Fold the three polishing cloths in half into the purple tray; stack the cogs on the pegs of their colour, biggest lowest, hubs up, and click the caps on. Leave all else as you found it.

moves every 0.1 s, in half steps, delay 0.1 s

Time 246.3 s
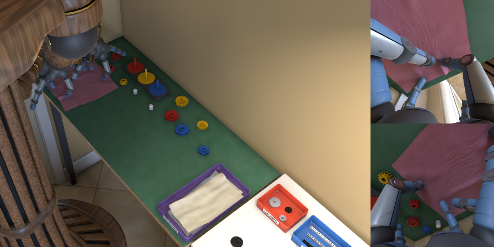C549 R416873650500600500429500571063t500458679i646500657m500541679r354500657e407764553 L380873622500600501580500439063t500541679i646500657m500459679r354500657e359791520

R501506497
Rm499501501
hold
R502504496 Lt500501501
hold
Lm501499501
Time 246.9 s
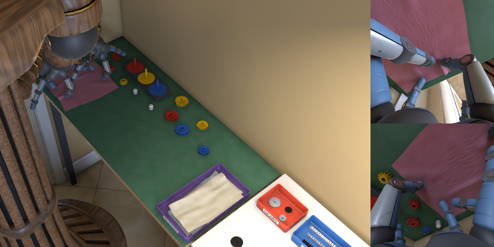C549 R416873650500600500429500571063t500458679i646500657m501541679r354500657e407764554 L380873622500600501580500440063t500541679i646500657m500459678r354500657e359791520

hold
Rm498502501
Lt500501500
Rt500499500
Rt500501500m499500500 L501504497t500499500m500501500
Rt500505498i498500502m499493498r502500502 Lt500494498i497500502m500508497r502500502
Rt500510496i492500506m499486495r507500506 Lt500489497i493500506m500515495r504500504
Rt500512495m499482493r508500506 L499504498t500487495i492500506m500517493r508500506
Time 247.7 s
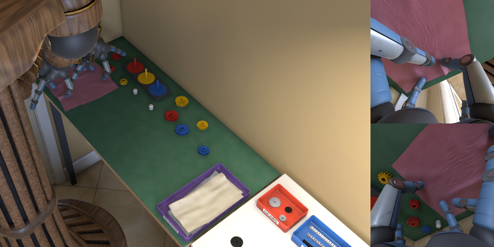C549 R416873650500600500429500571062t500459678i646500658m501541678r354500658e407764553 L380873622500600501580500439061t500541679i645500658m500460678r355500657e359791520

R500502496t500509497i492500506r508500506 Lt500489496i492500506m500512495r508500506
Rt500505499i492500506m500492498r508500506 Lt500493498i492500506m500506498r508500506
Rt500492505i498500502m500513507r501500501 Lt500510505i507500495m500487506r492500494
Ri509500493m500514507r491500493 Lt500513506r491500493
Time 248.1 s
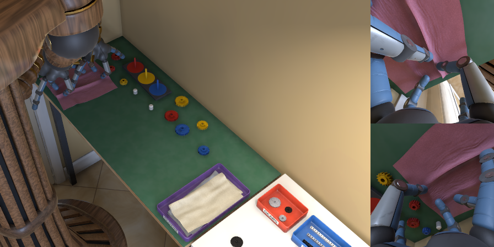C549 R416874650500600500429500571032t500471674i636500665m500524672r364500665e407764553 L380874622500600500580500439031t500528674i635500665m500477672r363500664e359791520

Ri512500491r489500491 Lt500513505i510500492
Rt500494502m500508502 Lt500511504m500495502
R501498497t500494502m500507502 L502498499t500510504m500497502
Rm500508502 Lt500510504m500497502
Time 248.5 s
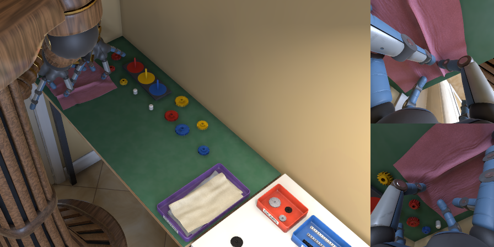C549 R416873650500600500429500570048t500466678i644500659m500533677r356500659e407764553 L379873622500600501580501440050t500535678i645500659m500464678r355500658e359791520

Rm500506502 Lt500508503m500498501
Rt500496501 Lm500499500
Rm501505502
Rt500496501 Lt500505502m500500499
R501504497m501505502 L501504494m500501500
R501506497t500498501 L501506494t500503501
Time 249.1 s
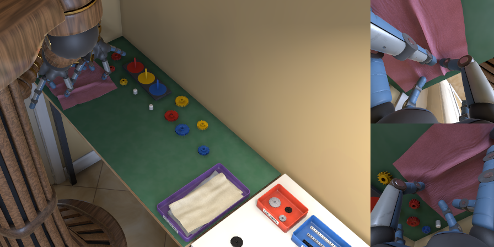C549 R416873650500600500429500570057t500461679i646500658m500538679r354500657e407764553 L379872622500600501580500439057t500539680i646500657m500462679r354500657e359791520

R502508496t500505501m500496501 L502508496t500493500m500506500
Rt500512500m500490500 Lt500487500m500511500
Rt500510500m500488500 Lt500490500m500513500
Rt500504498m500493498r500500501 Lt500496498m500503499
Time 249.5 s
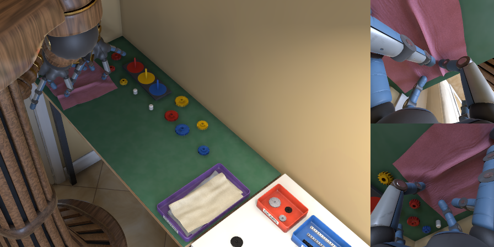C549 R416873650500600500429500571052t500465680i646500658m500537680r354500657e407764554 L380872622501600500579499439047t500534680i646500657m500467679r354500657e359791520

Rt500507496i497500503m500485494r504500504 Lt500489496i497500503m500509496r503500503
Rt500512495i492500506m499479491r508500506 Lt500484494i493500506m500515493r506500505
Rt500511495i491500508m500479491r508500506 Lt500481493m500517492r508500506
Ri492500506m500488495r508500506 Li492500506r508500506
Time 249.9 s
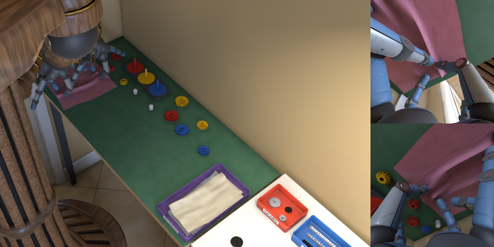C549 R416874650499600500429499570028t500476676i643500661m500524676r358500661e408764553 L380873622501600500579499439028t500527678i644500660m500479676r357500660e359791520

Rt500503499i492500506r508500506 Lt500505504i505500495m500492506r494500495
Ri492500506r508500505 Lt500508504i507500494m500489506r492500494
Rt500502500i492500505r508500505 Lt500502502i503500498m500498502r497500498
Rt500502500i492500505m500498501r508500505 L501500494t500505503i503500498m500496502r498500498
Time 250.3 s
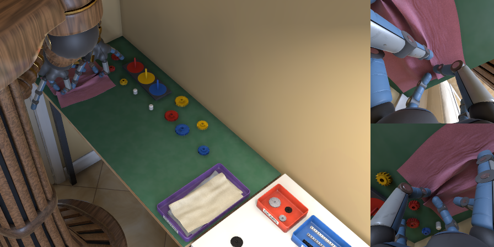C549 R416874650500600500429500570010t500483673i634500668m500513671r368500668e408764554 L379873622500600501580500440016t500518676i643500660m500482676r356500660e359791520

Rt500502500m500498500r508500505 Lt500499500i499500501m500503499r502500501
R501498497t500502500i493500504m500497500r509500505 L499498498t500496498i495500504m500509496r507500506
Rt500503499i493500504m500497499r509500504 Lt500493497i492500506m500512494
R501498497500500500500t500503500r507500503 Li492500506r508500506
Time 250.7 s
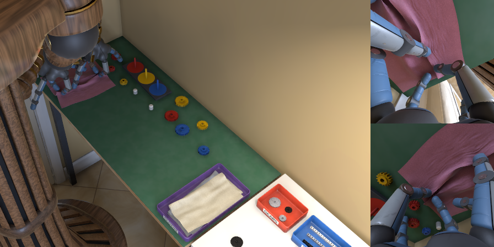C549 R416874650500600500429500571006t500485673i626500672m500511671r378500674e408764554 L379873622500600501580500439014t500518676i643500660m500484675r358500660e359791520

Ri496500502m500498500 Lt500497499i492500506m500504498r508500506
Rm500498500 Lt500509505i509500493m500486507r491500492
Rt500501500i497500501 Lm500485508
Rt500500501i497500501m500500501
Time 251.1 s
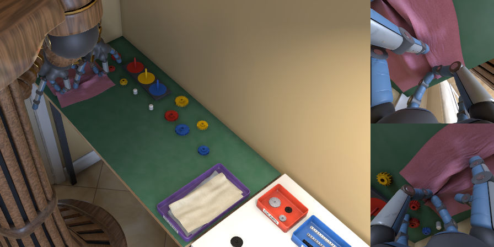C549 R416874650500600499429500571001t500488673i621500675m500508671r384500676e408764554 L379873622500600501580501439004t500514675i637500665m500490672r365500666e359791520

Rt500498502i497500501m500504503 Lt500505503i503500497
Rt500496503i497500501m500506504 Lt500505503
Rt500496503i501500500m500507505r497500499 Lt500506503m500497502
Rt500496502i505500497m500506504r493500497 Lm500497502
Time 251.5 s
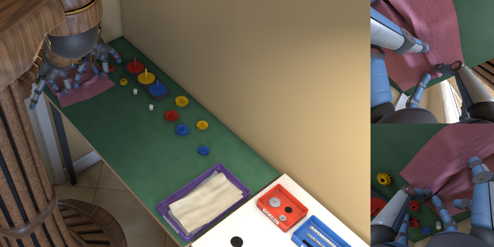C549 R416874650500600499429500571004t500487675i618500676m500510673r384500676e408764554 L379873622500600501580501439019t500519677i645500658m500480678r354500657e359791520

Rt500496502i509500495m500506503r489500494 Lt500507503m500496502
Rt500496502i512500493m500505503r488500493
Ri512500493m500506503r488500493 Lt500507503
Rt500496502i510500494r490500494 Lt500507503m500496502
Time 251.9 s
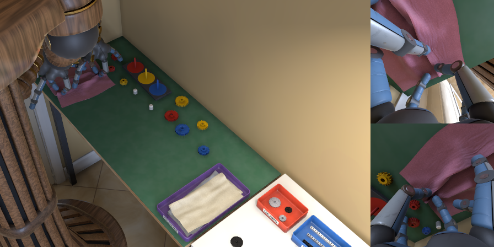C549 R416874650500600499429500571008t500485676i627500671m500513675r374500671e408764554 L379873622500600501580501439021t500520678i646500657m500480678r354500657e359791520

Ri508500495r492500494 Lt500507503
Rt500498502i506500495m499503503r493500495 Lt500507503m499495502
Rt500502500i501500499m499498500r498500498 L502504496t500507503
Rt500506497m499492496r506500504 Lt500507503
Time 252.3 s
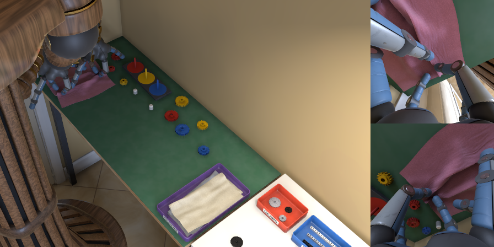C549 R416873650500600499429500571009t500484676i638500664m501514675r364500665e408764554 L379873622500600501580501439022t500521678i646500657m500479679r354500657e359791520

Rt500508496i498500501m500489494r508500506 Lt500508503
Ri498500501m500491495r508500505
Ri499500501r508500505 Lm500495502
Rt500504498i501500500r508500505
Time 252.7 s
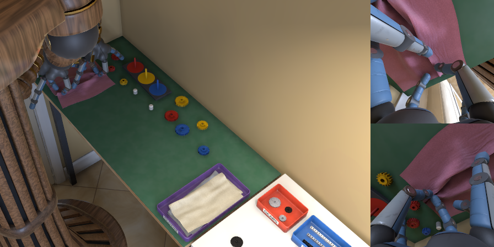C549 R416874650500600499429500571000t500490674i630500671m500508673r368500668e408764554 L379873622500600501580501439023t500521678i646500657m500479678r354500657e359791520

Ri502500499r508500505 Lt500507504
Rr509500504
Rt500504498i499500501r507500504
Rr506500503 L502504496m500495502
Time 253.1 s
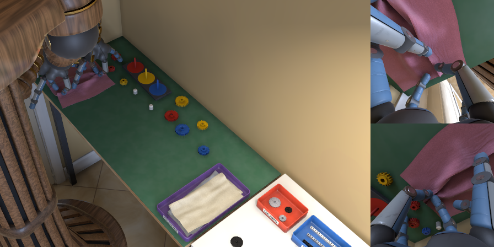C549 R416874650500600499429500571000t500490674i630500670m500508673r379500674e408764554 L379873622500600501580501439024t500521679i646500657m500478679r354500657e359791520

Ri499500500m500494496 Lt500508503
Lm500496502
hold
R501496497 L502506496
